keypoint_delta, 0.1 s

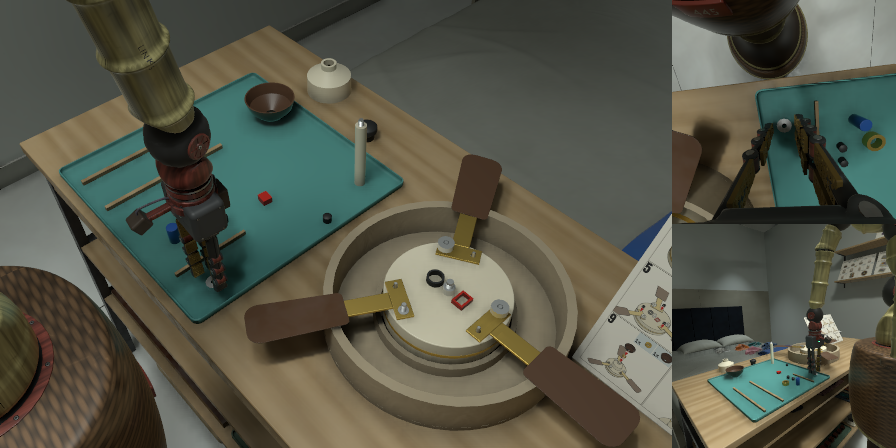R -203 821 646, 0 100 1, -61 0 79, 35. Base. Camera 868, -1 74 67, 100 1 0

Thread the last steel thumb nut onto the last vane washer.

R501512500 B500500500
